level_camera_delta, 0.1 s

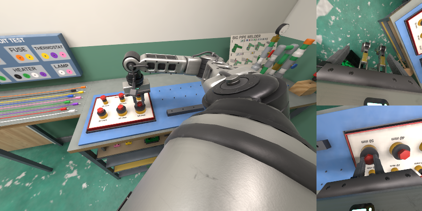R -95 374 381, 0 100 0, -96 0 -29, 24. L -338 158 2, 0 100 0, 60 0 80, 110. Base. Head -53 46. Camera 1215, 0 72 70, 100 0 0

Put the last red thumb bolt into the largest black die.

R500498501500553500477 L500500500 B500500500 E500500
